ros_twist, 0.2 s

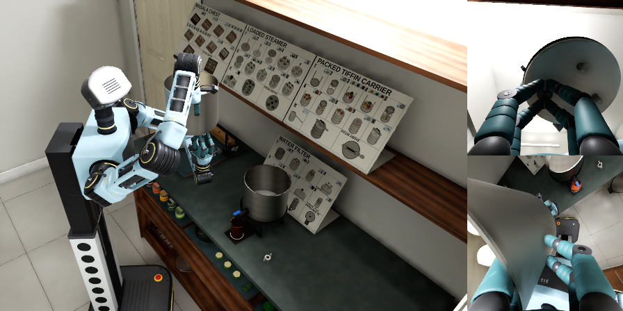R 364 -8 613, 1 29 -96, 0 -96 -29, 0, tips 19 -7 130, 19 6 130, -19 7 130, -19 -6 130. L 401 53 469, 0 -1 100, -55 83 0, 0, tips 19 7 130, 19 -7 130, -19 -8 130, -19 6 131. Base. Camera 398 -1142 1317, 9 78 -62, 100 -7 5

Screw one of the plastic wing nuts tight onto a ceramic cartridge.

right_twist: {linear: {x: 0.000, y: 0.000, z: 0.000}, angular: {x: 0.00, y: 0.00, z: 0.00}}
right_gripper: {position: 0.000}
right_thumb: {thumb_x: 0.000, thumb_y: 0.000, thumb_z: 0.000}
right_index: {index_x: 0.000, index_y: 0.000, index_z: 0.000}
right_middle: {middle_x: 0.000, middle_y: 0.000, middle_z: 0.000}
right_ring: {ring_x: 0.000, ring_y: 0.000, ring_z: 0.000}
left_twist: {linear: {x: -0.002, y: 0.000, z: 0.003}, angular: {x: 0.00, y: 0.00, z: 0.00}}
left_gripper: {position: 0.000}
left_thumb: {thumb_x: 0.000, thumb_y: 0.000, thumb_z: 0.000}
left_index: {index_x: 0.000, index_y: 0.000, index_z: 0.000}
left_middle: {middle_x: 0.000, middle_y: 0.000, middle_z: 0.000}
left_ring: {ring_x: 0.000, ring_y: 0.000, ring_z: 0.000}
cmd_vel: {linear: {x: 0.000, y: 0.000}, angular: {z: 0.00}}
